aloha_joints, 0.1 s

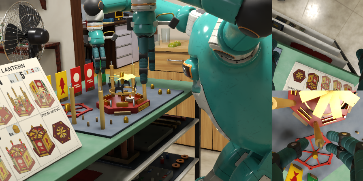R joints 125 68 -84 105 109 -85 -44, 492 -146 164, -3 7 -100, -29 96 8, 29, tips 0 -24 146, 12 23 147, -12 21 147. L joints 141 115 -84 129 -61 105 131, 327 354 254, 0 1 -100, 10 99 1, 126, tips 0 75 145, 12 -74 147, -12 -74 147. Torso joints 384. Base. Camera 355 1257 445, 0 -97 -26, -100 1 -4
[2.457, 2.000, -1.471, 2.251, -1.057, 1.832, 2.287, 1.00, 0.000, 0.075, 0.145, 0.012, -0.074, 0.147, -0.012, -0.074, 0.147, 2.176, 1.185, -1.460, 1.824, 1.910, -1.480, -0.762, 0.23, 0.000, -0.024, 0.146, 0.012, 0.023, 0.147, -0.012, 0.021, 0.147, 0.384, 0.000, 0.000, 0.000]

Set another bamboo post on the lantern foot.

[2.460, 2.001, -1.468, 2.250, -1.054, 1.835, 2.288, 1.00, 0.000, 0.075, 0.145, 0.012, -0.074, 0.147, -0.012, -0.074, 0.147, 2.210, 1.186, -1.439, 1.802, 1.942, -1.524, -0.762, 0.31, 0.000, -0.029, 0.145, 0.012, 0.028, 0.146, -0.012, 0.029, 0.147, 0.383, 0.000, 0.000, 0.000]
